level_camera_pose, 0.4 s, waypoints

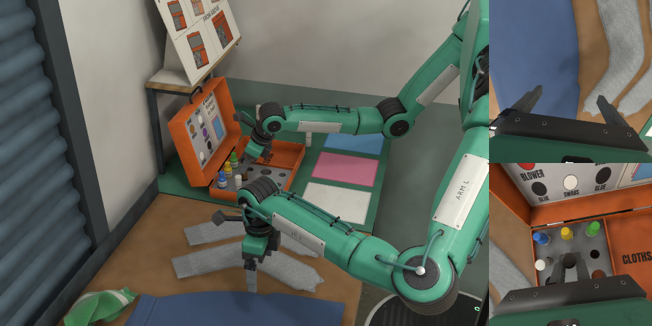R -26 923 1363, -40 91 14, 32 -1 95, 19. L 11 885 887, 0 100 0, 32 0 95, 110. Base. Camera 999, -2 55 83, 100 3 0
R494731591460591514532499595019 L503721472500600500532500595110 B500500500

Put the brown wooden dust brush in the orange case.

R494733591460591514532499595015
